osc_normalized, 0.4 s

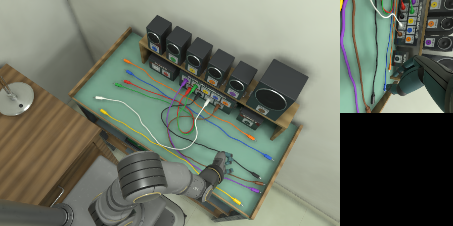R 406 -215 81, 36 -59 -72, 88 48 5, 13, tips 13 21 105, 13 58 106, 5 37 62. Base. Camera 111 -148 1062, 32 21 -92, 56 -83 0

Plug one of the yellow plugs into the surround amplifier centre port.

[-0.289, -0.353, -0.074, -0.005, -0.010, -0.432, 0.67, 0.000, 0.000, 0.000, 0.000, 0.000, 0.000, 0.000, 0.000, 0.000, 0.000, 0.000, 0.000]
